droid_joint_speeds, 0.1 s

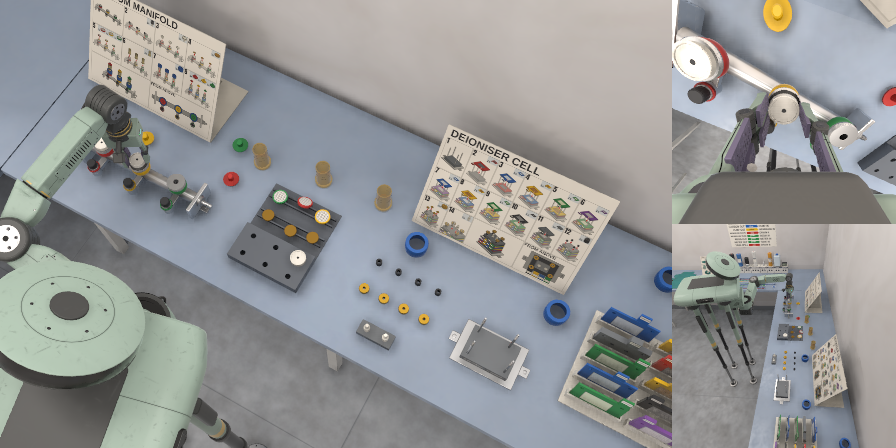R joints -78 103 81 97 76 97 143, 678 236 113, 0 0 -100, 27 -96 0, 38. Torso joints 602. Base. Camera -63 -516 1771, 38 12 -92, 25 -97 -2

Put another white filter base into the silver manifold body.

[0.00, -0.02, 0.02, 0.01, 0.02, -0.02, 0.00, 0.73, 0.000, 0.000, 0.000, 0.00]
